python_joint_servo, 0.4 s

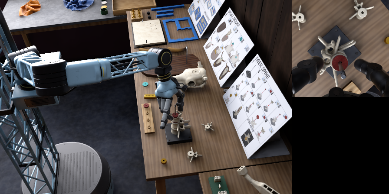R joints 68 66 78 106 92 -73 -6, 715 -278 1004, 17 -26 -95, -72 -69 6, 52, tips 0 -41 176, 30 125 157, 0 34 178, -30 -25 119. Torso joints 553. Base. Camera 535 -1292 2041, 4 74 -67, 99 -12 -8
arm.servo_j([1.188, 1.146, 1.359, 1.852, 1.610, -1.277, -0.111])
arm.gripper.move(0.052)
arm.move_thumb(0.000, -0.041, 0.176)
arm.move_index(0.030, 0.125, 0.157)
arm.move_middle(0.000, 0.034, 0.178)
arm.move_ring(-0.030, -0.025, 0.119)
torso.move(0.553)
base.move(0.000, 0.000, 0.000)

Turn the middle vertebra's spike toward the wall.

arm.servo_j([1.200, 1.149, 1.367, 1.860, 1.611, -1.265, -0.170])
arm.gripper.move(0.054)
arm.move_thumb(0.000, -0.043, 0.176)
arm.move_index(0.030, 0.128, 0.154)
arm.move_middle(0.000, 0.034, 0.179)
arm.move_ring(-0.030, -0.025, 0.120)
